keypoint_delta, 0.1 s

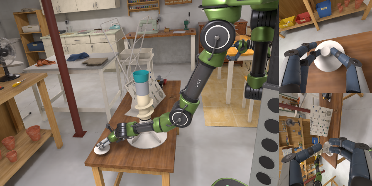R 534 414 1412, -74 56 37, 60 80 -1, 16, tips 0 -17 130, 12 16 131, -12 16 131. L -308 790 1060, -82 57 11, 32 28 91, 27, tips 0 21 145, 12 -30 146, -12 -16 151. Base. Camera 852, -4 41 91, 100 10 0

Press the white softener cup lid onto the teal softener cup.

R501500500497496500502503500t500500500i500500500m500500500 L522430501496497487506507513t500489497i500500500m500515494 B500500500
